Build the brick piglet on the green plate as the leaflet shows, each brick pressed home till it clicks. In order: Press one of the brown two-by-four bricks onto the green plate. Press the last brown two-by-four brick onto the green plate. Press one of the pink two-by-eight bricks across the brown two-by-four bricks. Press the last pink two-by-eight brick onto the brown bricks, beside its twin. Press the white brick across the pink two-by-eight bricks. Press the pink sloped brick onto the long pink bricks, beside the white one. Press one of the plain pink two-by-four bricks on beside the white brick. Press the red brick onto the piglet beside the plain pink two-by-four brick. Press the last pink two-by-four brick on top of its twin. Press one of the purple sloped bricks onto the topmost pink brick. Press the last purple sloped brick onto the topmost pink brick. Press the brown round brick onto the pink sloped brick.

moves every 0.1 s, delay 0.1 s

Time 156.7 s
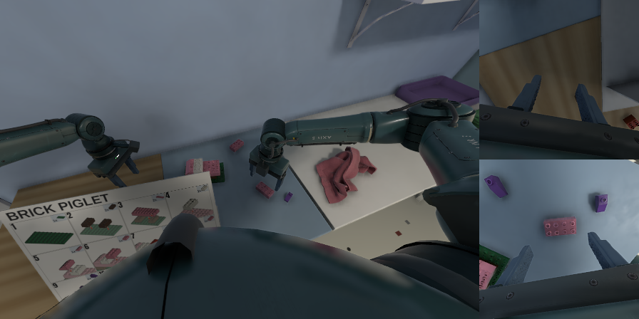C550 R524637336500600500576500435088e592558316 L404630331507600493480495402055e382546268 E485550

R503515499500507500500 L451501475499509498500
R500507500500503500500 L451501476499509498500
R500503499 L450501476499509498500e487499476
L450501475499509497500e489499478
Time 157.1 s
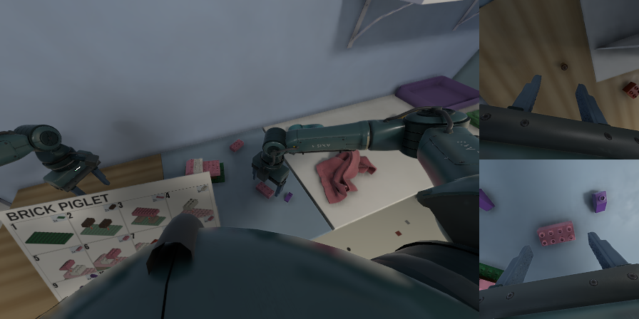C550 R525641336500600500572500430088e592560315 L382630320509599491467494406055e375546256 E485550

L450501475499509497500e492498482
L451502475499510498500
L452502474500510498500
L455502470500509497500
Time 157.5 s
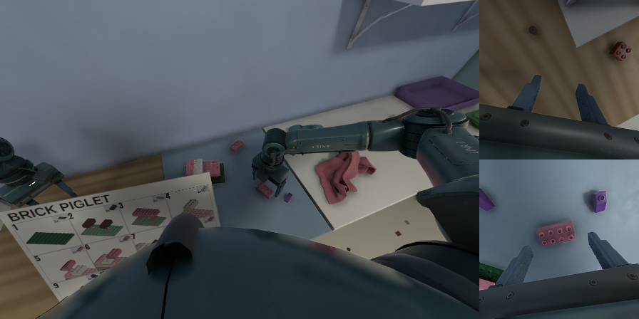C550 R525642336500600500572500430088e591561315 L361631309512598488453495412055e372547249 E485550

L460502465500509497500
L478503457499509498500
L499504452499509498500
L521505455500509497500
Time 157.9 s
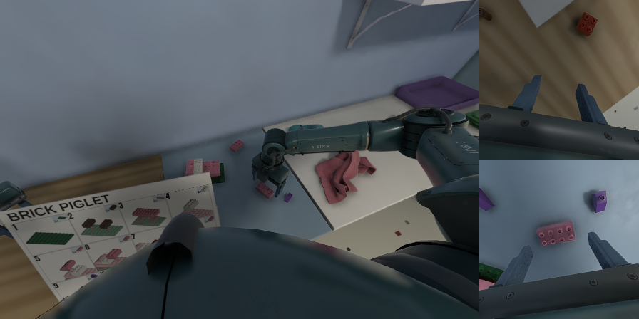C550 R525642336500600500572500430088e592561315 L351632291515598485442496419055e368547236 E485550

L535506461500509497500
L540510465499509497500
L538515469499508497500
L525518480500505497500
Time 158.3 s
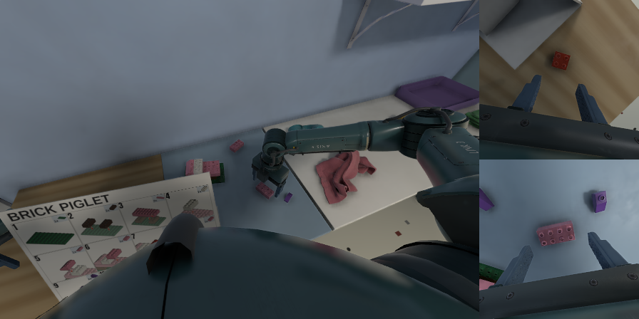C550 R525642336500600500572500430088e591561315 L367637276517597482432499427055e366545221 E485550

L512519490500503498500
L504512497499502499500
hold
hold
